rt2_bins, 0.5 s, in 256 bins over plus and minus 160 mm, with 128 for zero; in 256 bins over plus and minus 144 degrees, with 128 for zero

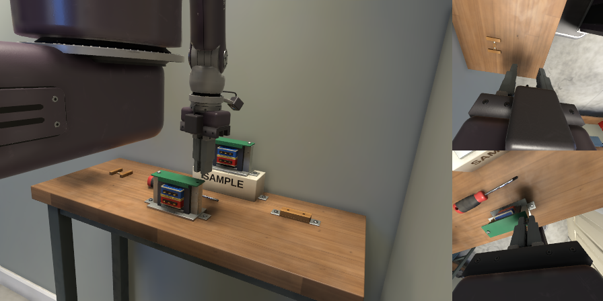R 400 -104 116, 0 -1 -100, -18 -98 1, 8. L 381 213 148, -1 1 -100, -100 0 1, 43. Base. Camera -141 -394 323, 88 39 -27, 42 -90 7

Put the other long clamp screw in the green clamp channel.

0 125 135 124 128 128 135 255 128 128 128 128 128 128 139 128 128 128
